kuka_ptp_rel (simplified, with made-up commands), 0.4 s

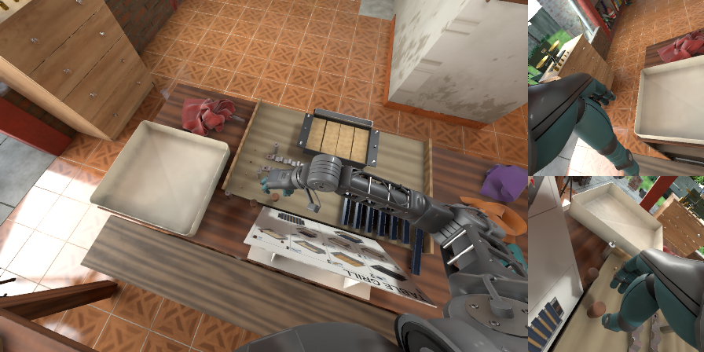R joints 21 50 -45 128 51 -64 -1, 392 -107 940, 0 -1 -100, 53 85 -1, 42, tips 15 18 124, 24 75 125, 7 76 125, -10 40 66. L joints 1 66 37 121 72 -98 15, 422 477 1227, 0 0 -100, -100 0 0, 96, tips 15 12 123, 21 -106 124, 4 -106 125, -13 -107 122. Torso joints 504. Base. Head -15 68. Camera 215 -15 1563, 36 -10 -93, -26 -97 0

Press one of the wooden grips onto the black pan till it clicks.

R: PTP_REL {A1 -2.01, A2 -0.35, A3 -1.36, A4 -2.02, A5 -2.37, A6 3.23, A7 -1.35}
R: GRIP(42.6)
